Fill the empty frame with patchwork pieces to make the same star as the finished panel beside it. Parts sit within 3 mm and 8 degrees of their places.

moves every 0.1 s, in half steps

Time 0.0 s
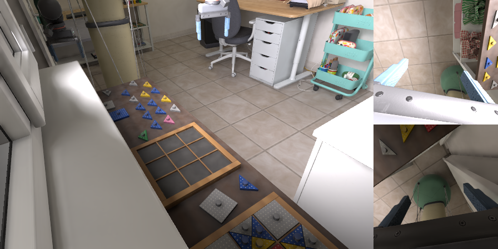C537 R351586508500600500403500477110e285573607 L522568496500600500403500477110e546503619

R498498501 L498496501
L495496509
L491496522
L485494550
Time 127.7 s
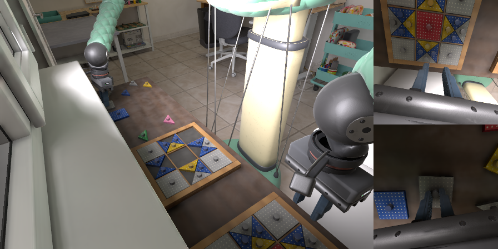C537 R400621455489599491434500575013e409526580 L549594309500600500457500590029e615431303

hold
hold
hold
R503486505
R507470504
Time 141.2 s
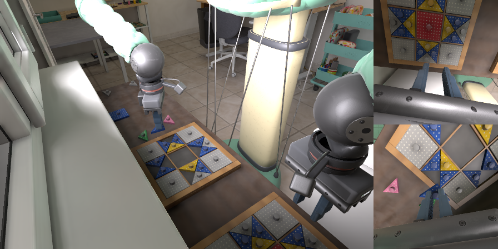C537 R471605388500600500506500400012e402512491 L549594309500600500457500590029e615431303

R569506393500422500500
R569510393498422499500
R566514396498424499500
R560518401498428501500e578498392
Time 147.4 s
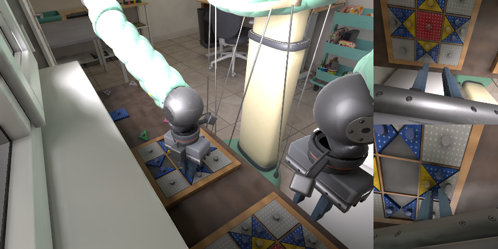C537 R493618352500600500581500441012e429513450 L549594309500600500457500590029e615431303

R500480500
R499480502
R501486502
hold
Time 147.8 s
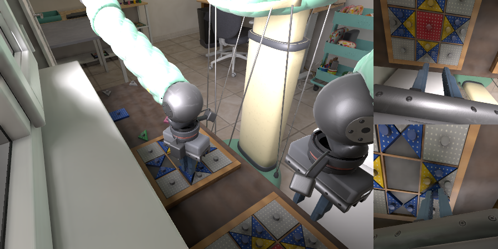C537 R493615352500600500581500441012e428512450 L549594309500600500457500590029e615431303

hold
hold
R501500502
R499504504
R499508504
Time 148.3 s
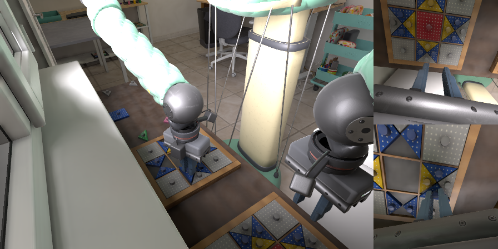C537 R493616352499600500581500441012e428512450 L549594309500600500457500590029e615431303

R501512504
R503510505
R505504506
R503502503
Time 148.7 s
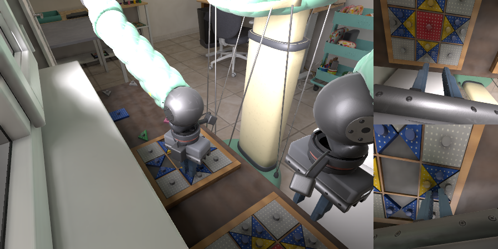C537 R493618353499600500581500441012e429514451 L549594309500600500457500590029e615431303

R501502502
hold
R499502502
hold
hold
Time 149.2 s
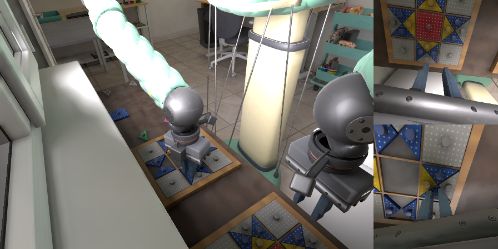C537 R493618353500600500581500441012e429514450 L549594309500600500457500590029e615431303

R499494502
R499484502
R502478501
R501480502
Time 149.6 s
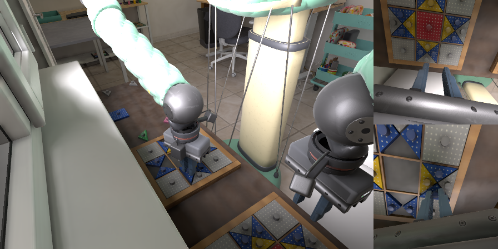C537 R493616352500600500581500441012e428513451 L549594309500600500457500590029e615431303

R501488502
hold
hold
hold
R499500502
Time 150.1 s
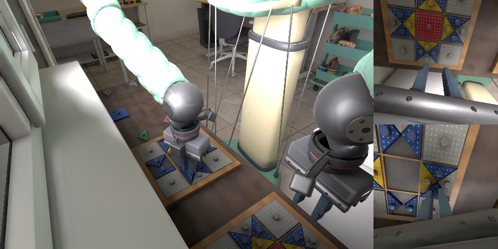C537 R493615352500600500581500441012e428512450 L549594309500600500457500590029e615431303

R499504502e508502494
R501510504
R501512502
R503508505
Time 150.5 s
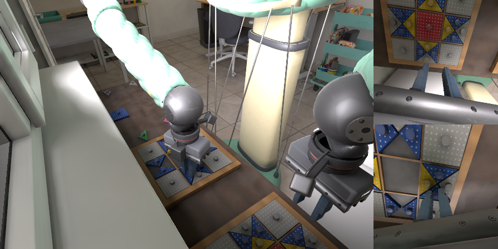C537 R493618352499600500581500441012e429513450 L549594309500600500457500590029e615431303

R503502505
R503502505
R501504504
R499502502
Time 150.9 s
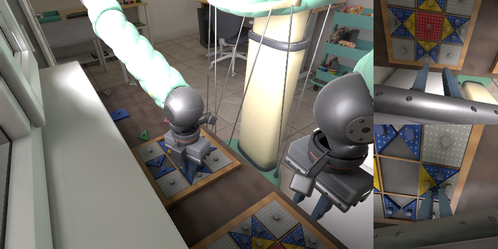C537 R493618353500600500581500441012e429513450 L549594309500600500457500590029e615431303

hold
R499502502500500500500
hold
hold
R501496502
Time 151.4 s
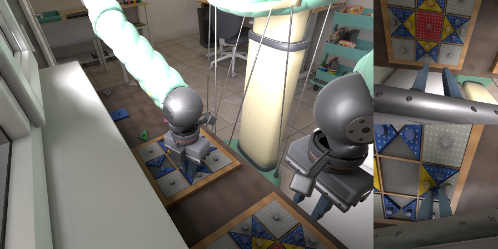C537 R493618353500600500581500441012e429514450 L549594309500600500457500590029e615431303

hold
R501498502500500500500
hold
R499498502500500500510
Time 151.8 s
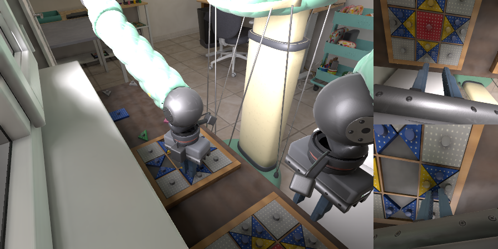C537 R493618353500600500581500441012e429514450 L549594309500600500457500590029e615431303

R499500502498500501507
hold
R501500502
hold
